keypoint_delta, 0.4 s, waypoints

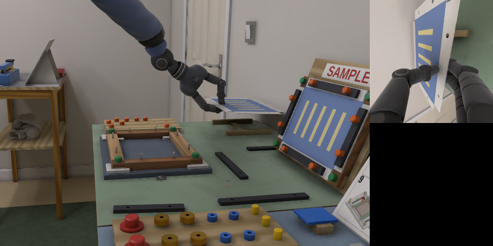R 143 235 1356, 82 54 20, -53 84 -13, 0, tips 0 7 164, 15 20 178, -15 20 178. Base. Camera 339, 1 23 97, 100 -3 0

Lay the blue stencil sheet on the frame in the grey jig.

R395497381497507500496507499t500505497i500490496m500490496 B500500500
